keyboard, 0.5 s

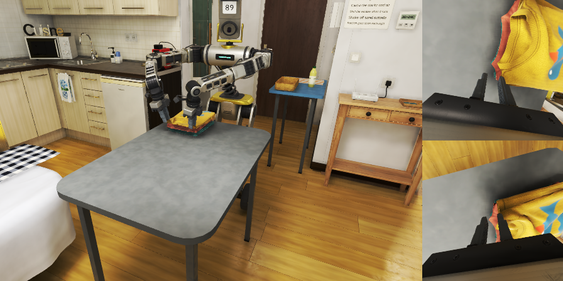R -232 468 1313, 25 96 14, 40 -23 89, 22. L -87 469 1235, -6 96 28, 43 -23 87, 25. Base. Camera 545, 1 41 91, 100 -2 0

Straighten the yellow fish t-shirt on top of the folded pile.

R> a5 r24 s1 k4 j2 L> d4 r25 s1 k4 j1
